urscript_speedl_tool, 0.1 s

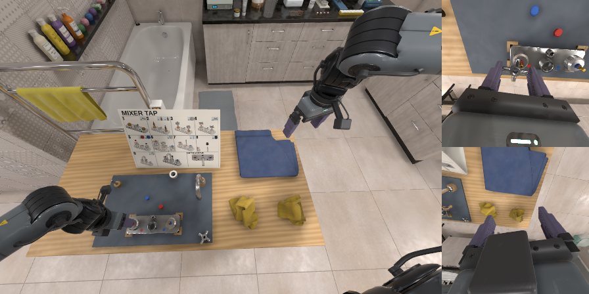R 256 431 310, 0 100 0, 94 0 35, 94. L -365 671 56, 0 100 0, 100 1 -9, 53. Base. Camera 1635, 0 87 49, 100 0 0

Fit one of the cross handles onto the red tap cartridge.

speedl(in_tool([0.000, 0.000, 0.000, 0.00, 0.00, 0.00]), a=5) # right
rq_move(0) # right
speedl(in_tool([-0.009, 0.036, 0.040, 0.04, -0.02, -0.26]), a=5) # left
rq_move(138) # left
set_base([0.000, 0.000, 0.00])
